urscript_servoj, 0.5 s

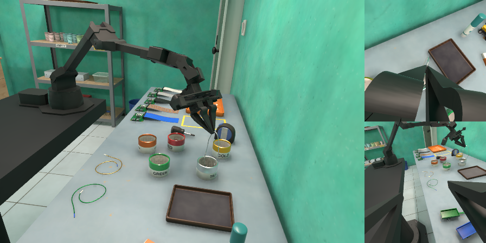R joints -1 -15 143 81 74 49, 307 -283 221, 14 95 -29, 99 -12 9, 66. L joints 24 47 48 19 49 149, 663 152 143, 45 -47 -76, -72 -69 0, 1. Camera 624 -410 407, -6 91 -40, 99 10 7
servoj([-0.0262, -0.2566, 2.4913, 1.4074, 1.2945, 0.8550]) # right
rq_move(0) # right
servoj([0.4109, 0.8171, 0.8324, 0.3344, 0.8567, 2.6052]) # left
rq_move(250) # left

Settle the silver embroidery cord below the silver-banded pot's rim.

servoj([0.4100, 0.8320, 0.8527, 0.2838, 0.9071, 2.6297]) # left
rq_move(253) # left
